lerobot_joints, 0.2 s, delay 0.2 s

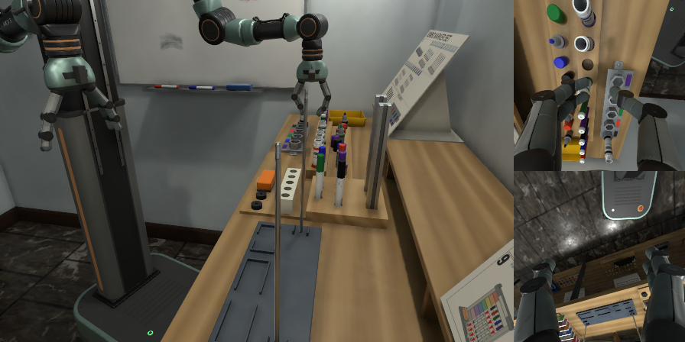R joints -32 2 134 1 -103 -89, 243 -241 998, 0 0 -100, 0 100 0, 126, tips 0 -75 146, 12 74 147, -12 74 147. L joints 12 15 82 14 -93 18, 489 340 944, 3 1 -100, -94 -34 -3, 30, tips 0 24 146, 12 -23 146, -12 -23 147. Torso joints 930. Base. Camera 895 -613 1201, -49 77 -41, 85 53 -2
{"right_j1.pos": -31.5, "right_j2.pos": 1.6, "right_j3.pos": 134.5, "right_j4.pos": 1.3, "right_j5.pos": -103.0, "right_j6.pos": -88.9, "right_grip.pos": 100, "right_thumb_x.pos": 0.0, "right_thumb_y.pos": -74.9, "right_thumb_z.pos": 145.6, "right_index_x.pos": 11.5, "right_index_y.pos": 73.6, "right_index_z.pos": 146.7, "right_middle_x.pos": -11.5, "right_middle_y.pos": 73.6, "right_middle_z.pos": 146.7, "left_j1.pos": 12.1, "left_j2.pos": 14.8, "left_j3.pos": 82.2, "left_j4.pos": 14.2, "left_j5.pos": -92.9, "left_j6.pos": 18.1, "left_grip.pos": 24, "left_thumb_x.pos": 0.0, "left_thumb_y.pos": 23.8, "left_thumb_z.pos": 145.5, "left_index_x.pos": 11.5, "left_index_y.pos": -22.8, "left_index_z.pos": 146.4, "left_middle_x.pos": -11.5, "left_middle_y.pos": -23.3, "left_middle_z.pos": 146.9, "t1.pos": 930.1, "forward.pos": 0.0, "left.pos": 0.0, "turn_left.pos": 0.0}

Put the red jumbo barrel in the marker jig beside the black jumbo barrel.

{"right_j1.pos": -31.6, "right_j2.pos": 1.6, "right_j3.pos": 134.5, "right_j4.pos": 1.4, "right_j5.pos": -102.9, "right_j6.pos": -88.8, "right_grip.pos": 100, "right_thumb_x.pos": 0.0, "right_thumb_y.pos": -74.9, "right_thumb_z.pos": 145.6, "right_index_x.pos": 11.5, "right_index_y.pos": 73.6, "right_index_z.pos": 146.8, "right_middle_x.pos": -11.5, "right_middle_y.pos": 73.6, "right_middle_z.pos": 146.8, "left_j1.pos": 21.5, "left_j2.pos": 1.4, "left_j3.pos": 70.7, "left_j4.pos": 0.9, "left_j5.pos": -90.7, "left_j6.pos": 19.1, "left_grip.pos": 24, "left_thumb_x.pos": 0.0, "left_thumb_y.pos": 23.9, "left_thumb_z.pos": 145.5, "left_index_x.pos": 11.5, "left_index_y.pos": -22.8, "left_index_z.pos": 146.3, "left_middle_x.pos": -11.5, "left_middle_y.pos": -23.2, "left_middle_z.pos": 146.9, "t1.pos": 930.1, "forward.pos": 0.0, "left.pos": 0.0, "turn_left.pos": 0.0}
